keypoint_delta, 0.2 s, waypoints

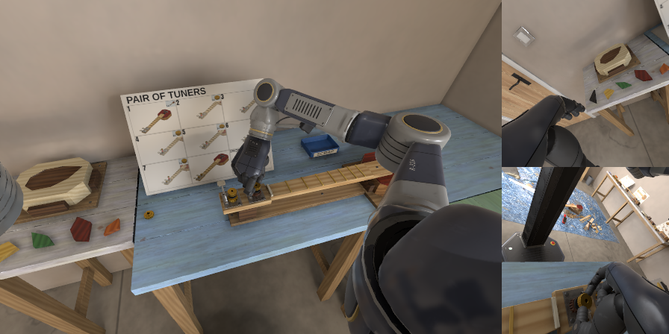R 11 468 416, -1 100 0, -44 0 -90, 9, tips 19 30 106, 18 63 108, 7 45 63, -10 42 56, -22 42 51. L -537 304 42, 0 100 0, 53 0 -85, 96, tips 15 12 123, 21 -106 124, 4 -106 125, -13 -107 122, -28 -104 102. Base. Camera 1372, 0 69 73, 100 0 0

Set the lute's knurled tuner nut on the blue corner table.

R499500499496499493509500508t499505497i501493496m500500500r500499501l501499500 L500500499500500501500500501 B500500500
